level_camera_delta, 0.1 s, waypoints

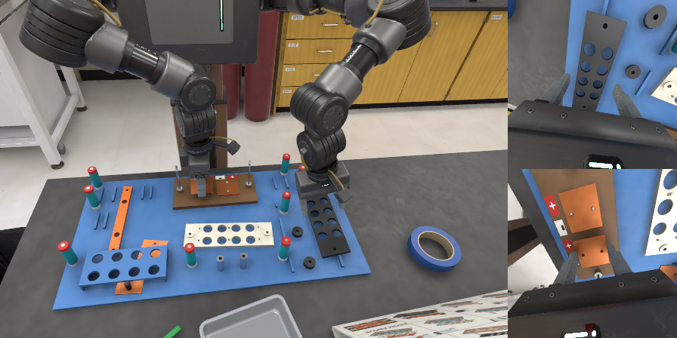R -110 615 588, 0 100 0, 15 0 -99, 54. L 194 594 502, 21 98 3, -97 22 -14, 79. Base. Camera 662, 3 69 73, 100 -5 0

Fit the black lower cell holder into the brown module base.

R501504501500500499490 L502513500500500500500
